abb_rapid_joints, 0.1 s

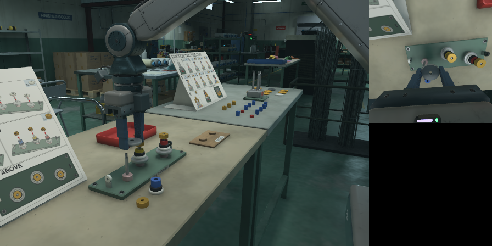R joints 6 37 13 85 -9 59 11, 631 32 102, -1 0 -100, -3 -100 0, 45. Torso joints 492. Base. Camera 232 543 326, 44 -86 -27, -89 -46 0
MoveAbsJ [5.5,36.8,13.0,85.4,-9.0,59.3,11.4], vmax, fine, tool0;
g_MoveTo 44.7;
Set_torso [492.2];
Set_base [0.0,0.0,0.0];

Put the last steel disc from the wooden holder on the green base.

MoveAbsJ [3.7,37.9,13.2,85.4,-9.1,58.2,12.9], vmax, fine, tool0;
g_MoveTo 34.7;
